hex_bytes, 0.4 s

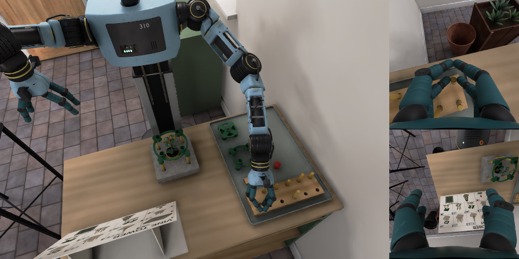R -441 505 453, 0 100 0, 99 0 16, 112, tips 19 -66 131, 19 66 131, -19 66 131, -19 -66 131. L 181 855 281, 2 71 -70, -100 0 -2, 0, tips 19 6 131, 19 -9 131, -19 -15 131, -19 13 131. Base. Camera 951, -5 81 59, 100 6 0

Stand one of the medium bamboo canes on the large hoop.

80080080080080080000080080080080080080080080080080080080094D8AB62D7A480085CFFF8007D17E180082F7DC8008507E88007B17E9800800800
